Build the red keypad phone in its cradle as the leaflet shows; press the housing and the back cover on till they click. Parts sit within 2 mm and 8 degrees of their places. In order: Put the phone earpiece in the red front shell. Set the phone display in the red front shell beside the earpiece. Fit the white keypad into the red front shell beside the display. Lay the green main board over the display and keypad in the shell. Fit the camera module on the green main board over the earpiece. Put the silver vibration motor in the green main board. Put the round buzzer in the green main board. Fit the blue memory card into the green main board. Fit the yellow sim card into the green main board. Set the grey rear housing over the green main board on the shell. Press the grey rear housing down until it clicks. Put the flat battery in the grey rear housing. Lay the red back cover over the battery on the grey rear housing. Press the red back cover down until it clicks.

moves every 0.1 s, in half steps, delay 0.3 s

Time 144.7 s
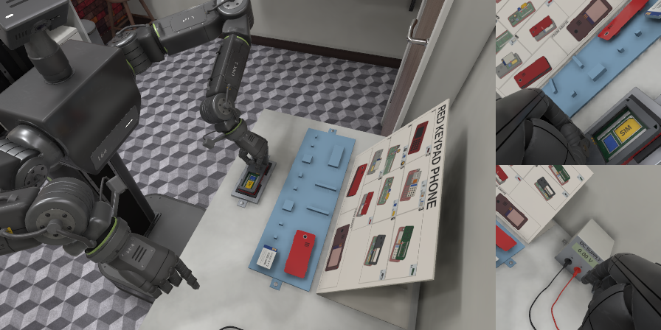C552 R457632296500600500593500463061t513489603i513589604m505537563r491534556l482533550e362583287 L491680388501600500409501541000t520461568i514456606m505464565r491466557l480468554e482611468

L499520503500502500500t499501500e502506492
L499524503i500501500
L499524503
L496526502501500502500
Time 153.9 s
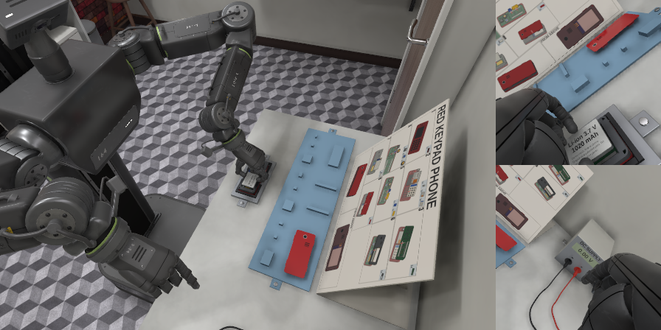C552 R457632296500600500593500463061t513489603i513589604m505537563r491534556l482533550e361583287 L489684380496599490408500540018t514483591i514441591m506463558r492465551l482467547e484618465

L496512502498500501500
L496516502
L496512502
L499506503
hold
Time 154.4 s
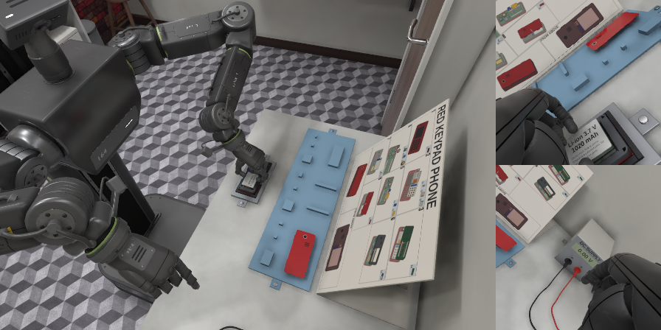C552 R457632296500600500593500463061t513489603i513589604m505537563r491534556l482533550e361583287 L488684380496599490408500540018t514483591i514441591m506463558r492465551l482467547e484619465

hold
hold
Li500501500
L498500501t500501500i500499500
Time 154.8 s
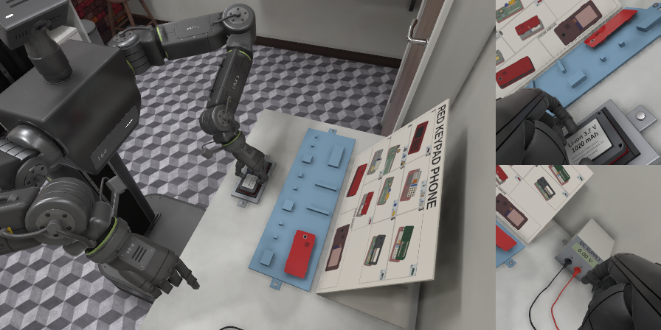C552 R457632296500600500593500463061t513489603i513589604m505537563r491534556l482533550e361583287 L488686380495599490408500540018t514483591i514441591m506463558r492465551l482467547e484620465

Lt500502500i500498500
Lt500503500
Lt500503500i500497500
Lt499503500i499497500
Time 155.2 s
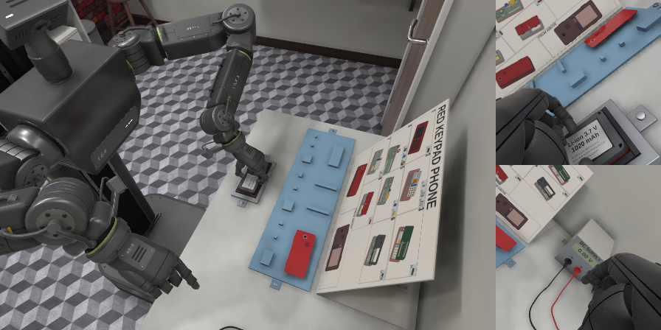C552 R457632296500600500593500463061t513489603i513589604m505537563r491534556l482533550e361583287 L488686380495599490408500540019t514483591i514441591m506463558r492465551l482467547e484620465

Lt499503500i499497500
Li499497500
L499492503
L499486503t501502501i500499500
